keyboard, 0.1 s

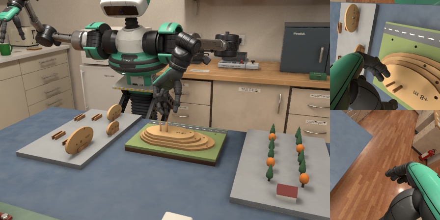R -660 129 1258, -1 100 0, -36 0 -93, 96, tips 15 -12 123, 21 106 124, 4 106 125, -13 107 122, -28 104 102. L 9 327 881, -3 87 -49, 63 -37 -68, 42, tips 15 -18 124, 24 -76 126, 6 -76 126, -10 -40 66, -21 -39 60. Base. Camera 453, -1 35 94, 100 2 0

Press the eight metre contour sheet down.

L> a3 s3 i5 q5 j2
